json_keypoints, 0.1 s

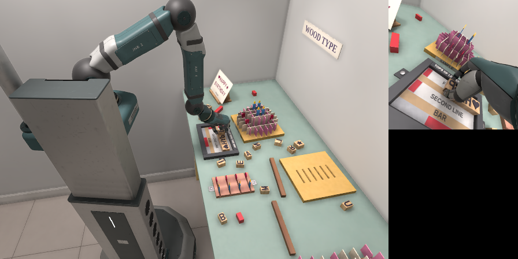R 270 -415 40, 15 -1 -99, 24 -97 4, 15, tips 15 27 124, 16 68 125, 6 45 63. Base. Camera -608 -423 824, 74 11 -66, 11 -99 -5
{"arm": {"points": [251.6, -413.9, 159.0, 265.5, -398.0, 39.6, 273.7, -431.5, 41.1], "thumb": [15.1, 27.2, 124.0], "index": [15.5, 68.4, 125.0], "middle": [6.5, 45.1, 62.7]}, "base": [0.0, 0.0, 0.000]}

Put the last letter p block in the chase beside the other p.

{"arm": {"points": [250.7, -413.8, 149.9, 266.3, -405.1, 30.8, 270.9, -424.5, 31.7], "thumb": [16.9, 43.7, 119.6], "index": [17.6, 52.1, 120.7], "middle": [6.5, 45.1, 62.6]}}
